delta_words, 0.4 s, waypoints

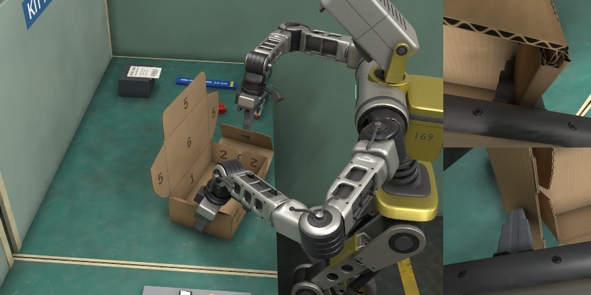R 102 916 1299, -9 98 -17, -37 -19 -91, 0. L -24 1003 987, -31 94 13, -39 -1 -92, 9. Base. Camera 1028, 2 60 80, 100 -3 0

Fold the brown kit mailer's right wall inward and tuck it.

R left 29 up 11 near 73 tipaway 4 tipleft 4 L right 1 down 5 away 4 tipaway 0 close 1 B500500500
